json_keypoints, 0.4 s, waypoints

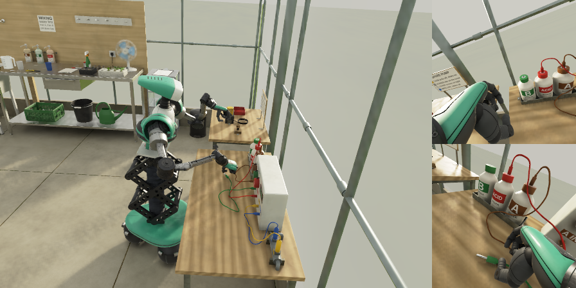R 509 -199 54, -7 31 -95, 94 33 4, 13, tips 18 27 106, 17 67 108, 6 44 74, -10 40 66, -21 39 59. L 469 133 273, 27 -25 -93, -93 -30 -19, 14, tips 18 -26 106, 17 -67 108, 7 -43 74, -10 -40 66, -22 -39 59. Base. Camera 430 -1877 1111, -1 89 -45, 100 3 5
{"right": {"points": [517.3, -236.3, 168.1, 493.4, -204.4, 53.7, 524.7, -193.6, 55.0], "thumb": [17.5, 27.1, 106.3], "index": [17.2, 67.0, 107.8], "middle": [5.9, 43.7, 74.3], "ring": [-9.7, 40.0, 66.2], "little": [-21.5, 39.3, 59.3]}, "left": {"points": [436.6, 163.4, 384.3, 453.6, 127.9, 269.7, 485.2, 138.0, 276.2], "thumb": [17.5, -26.4, 106.4], "index": [17.2, -67.2, 107.6], "middle": [6.6, -43.5, 74.0], "ring": [-9.9, -40.1, 66.3], "little": [-21.6, -39.3, 59.0]}, "base": [0.0, 0.0, 0.000]}

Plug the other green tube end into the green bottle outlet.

{"right": {"points": [511.4, -245.7, 151.1, 482.8, -208.9, 39.3, 515.3, -199.6, 39.2], "thumb": [17.6, 27.0, 106.3], "index": [17.0, 66.7, 107.6], "middle": [5.8, 43.7, 75.0], "ring": [-9.8, 40.0, 66.8], "little": [-21.2, 39.8, 58.6]}, "left": {"points": [437.0, 163.7, 383.9, 454.0, 128.3, 269.2, 485.7, 138.4, 275.8], "thumb": [17.5, -26.6, 106.3], "index": [17.6, -67.3, 108.1], "middle": [6.6, -43.5, 73.9], "ring": [-9.9, -40.1, 66.1], "little": [-21.4, -39.3, 59.1]}, "base": [0.2, 0.0, 0.000]}
